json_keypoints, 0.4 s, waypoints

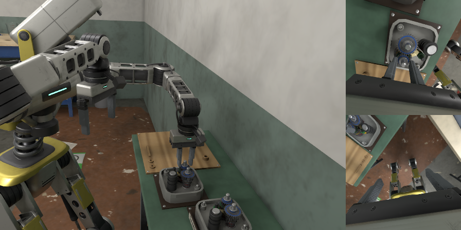R 289 -38 288, 0 0 -100, 0 -100 0, 110. L 488 167 90, 0 0 -100, -82 -57 0, 30. Base. Camera 719 -609 621, -32 86 -40, 93 37 5
{"right": {"points": [289.1, -37.6, 408.2, 289.2, 27.5, 288.2, 289.1, -102.5, 288.1]}, "left": {"points": [487.8, 166.7, 209.5, 467.0, 152.2, 89.5, 508.4, 180.9, 89.5]}, "base": [0.0, 0.0, 0.000]}

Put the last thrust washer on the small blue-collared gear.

{"left": {"points": [473.1, 179.2, 264.1, 452.1, 164.1, 144.3, 493.5, 192.8, 144.0]}, "base": [-0.5, -0.1, 0.000]}
